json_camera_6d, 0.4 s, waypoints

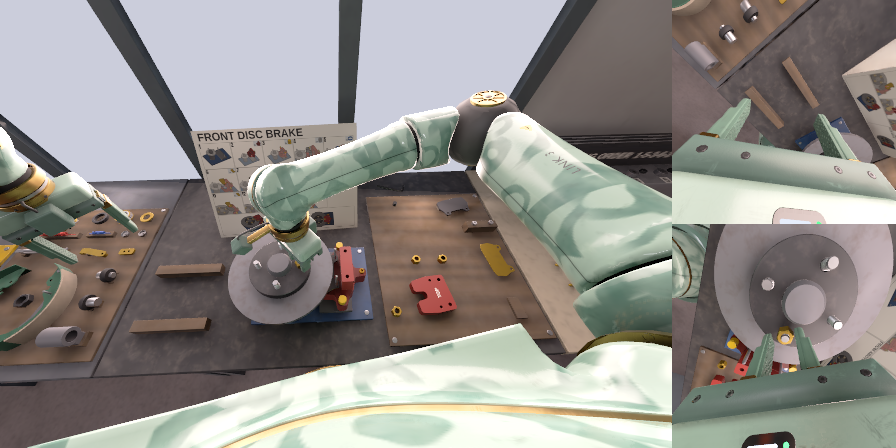R -79 78 488, 0 60 80, -70 -58 43, 30. L -437 31 416, 0 59 81, 72 -56 41, 89. Base. Head -12 54. Camera 575, 0 -59 -81
{"right": {"position": [-0.079, 0.078, 0.488], "rotation": [-0.719, 0.557, -0.416, -0.695, -0.579, 0.426], "gripper": 0.030}, "left": {"position": [-0.437, 0.031, 0.416], "rotation": [-0.690, -0.585, 0.426, 0.724, -0.557, 0.407], "gripper": 0.089}, "base": [0.000, 0.000, 0.000], "head": [-0.208, 0.943]}

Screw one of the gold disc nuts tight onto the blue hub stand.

{"right": {"position": [-0.080, 0.080, 0.490], "rotation": [-0.324, 0.763, -0.559, -0.946, -0.261, 0.192], "gripper": 0.023}, "left": {"position": [-0.438, 0.030, 0.416], "rotation": [-0.690, -0.586, 0.425, 0.724, -0.558, 0.407], "gripper": 0.089}, "base": [0.000, 0.000, 0.000], "head": [-0.208, 0.943]}
